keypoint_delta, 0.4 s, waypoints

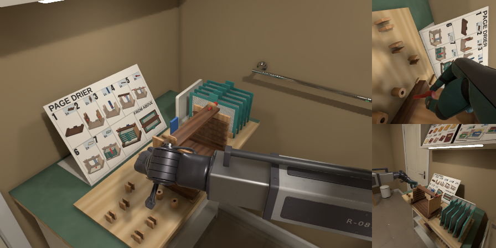R -76 577 561, 31 83 46, -84 1 55, 0, tips 15 37 121, 16 63 122, 7 32 75, -8 29 69, -16 30 59. Base. Camera 695, 1 57 82, 100 -2 0

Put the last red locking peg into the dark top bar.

R471513454544397572544397572t501512496i502489497m500500496r500500495l500501498 B500500500
